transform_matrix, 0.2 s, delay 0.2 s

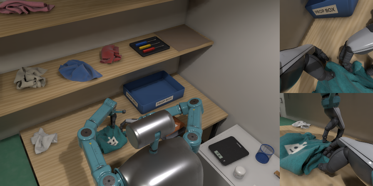R 518 -70 18, -6 60 -80, 94 30 15, 31, tips 16 23 124, 21 69 125, 4 70 125. L 599 -35 40, -29 14 -95, -85 41 32, 42, tips 15 -18 125, 21 -76 126, 4 -75 125. Base. Camera -443 471 1311, 63 -43 -65, -53 -85 4
right matrix: -0.329 0.943 -0.058 0.518 0.744 0.296 0.599 -0.070 0.582 0.154 -0.799 0.018; gripper: 0.031; thumb: 0.016 0.023 0.124; index: 0.021 0.069 0.125; middle: 0.004 0.070 0.125
left matrix: -0.435 -0.852 -0.291 0.599 -0.900 0.414 0.136 -0.035 0.005 0.321 -0.947 0.040; gripper: 0.042; thumb: 0.015 -0.018 0.125; index: 0.021 -0.076 0.126; middle: 0.004 -0.075 0.125
base: 0.000 0.000 0.000

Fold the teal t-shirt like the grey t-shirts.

right matrix: -0.329 0.943 -0.056 0.518 0.744 0.296 0.599 -0.071 0.581 0.155 -0.799 0.018; gripper: 0.018; thumb: 0.015 0.029 0.124; index: 0.021 0.061 0.125; middle: 0.004 0.062 0.125
left matrix: -0.435 -0.852 -0.290 0.598 -0.900 0.414 0.136 -0.034 0.004 0.321 -0.947 0.037; gripper: 0.028; thumb: 0.015 -0.025 0.125; index: 0.021 -0.065 0.126; middle: 0.004 -0.067 0.125
